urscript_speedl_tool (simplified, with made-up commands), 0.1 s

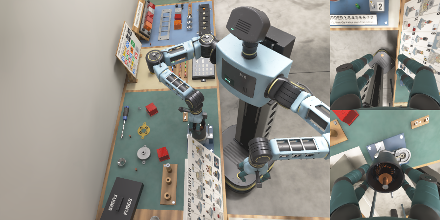R -11 1159 735, 1 100 0, 37 -1 93, 61, tips 19 -38 130, 19 39 131, -19 41 131, -19 -40 131. L 188 1044 406, -1 100 0, -100 -1 9, 50, tips 19 33 131, 19 -33 132, -19 -33 131, -19 34 131. Base. Camera 2124, -13 80 59, 99 16 0

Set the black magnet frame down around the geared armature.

right: speedl(in_tool([0.000, 0.001, 0.024, 0.00, 0.00, 0.00]), a=5)
right: rq_move(149)
right: set_thumb([0.000, 0.000, 0.000])
right: set_index([0.000, 0.000, 0.000])
right: set_middle([0.000, 0.000, 0.000])
right: set_ring([0.000, 0.000, 0.000])
left: speedl(in_tool([0.000, 0.000, 0.000, 0.00, 0.00, 0.00]), a=5)
left: rq_move(140)
left: set_thumb([0.000, 0.000, 0.000])
left: set_index([0.000, 0.000, 0.000])
left: set_middle([0.000, 0.000, 0.000])
left: set_ring([0.000, 0.000, 0.000])
set_base([0.000, 0.000, 0.00])
